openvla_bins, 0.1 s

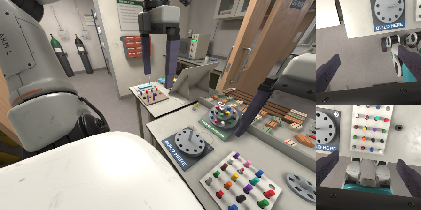R 232 96 198, 0 82 58, 51 49 -70, 128. L -4 -96 351, 0 82 57, 51 49 -70, 128. Base. Head 59 35. Camera 439, 0 -82 -57

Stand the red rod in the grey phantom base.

128 128 129 128 128 128 255 128 128 128 128 128 128 255 129 128 125 128 128
